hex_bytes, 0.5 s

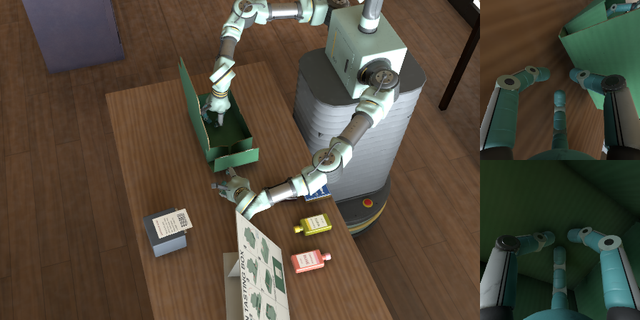R -85 1571 1387, -14 99 -6, -32 1 95, 18, tips 0 -17 143, 18 10 146, -13 7 142. L -23 1550 1096, -28 53 80, -17 -85 50, 32, tips 0 24 147, 21 -12 147, -21 -12 146. Base. Camera 1586, 1 80 61, 100 -1 0

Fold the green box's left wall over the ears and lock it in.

7FF7FC7FF800800800C988007E68068008008007ED80380081799C8D0839834856C51800800800800800800800800800800800800
